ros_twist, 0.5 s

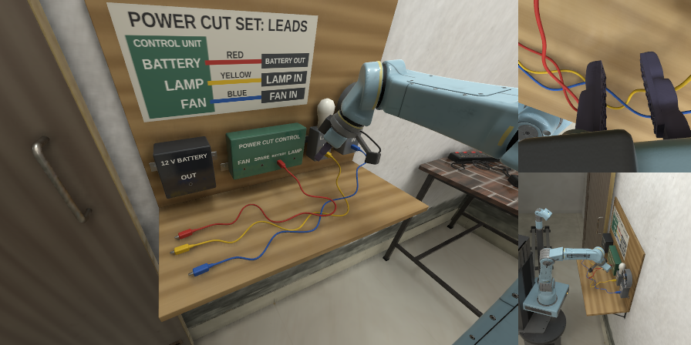R 488 35 1022, 27 35 -90, 84 -55 4, 26. Base. Head 1 32. Camera 29 186 1258, 85 1 -53, 1 -100 0

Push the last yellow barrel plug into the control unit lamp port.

twist: {linear: {x: -0.154, y: 0.236, z: -0.025}, angular: {x: -0.09, y: 0.02, z: 0.85}}
gripper: {position: 0.026}
cmd_vel: {linear: {x: 0.000, y: 0.000}, angular: {z: 0.000}}
head: {pan: 0.00, tilt: 0.00}
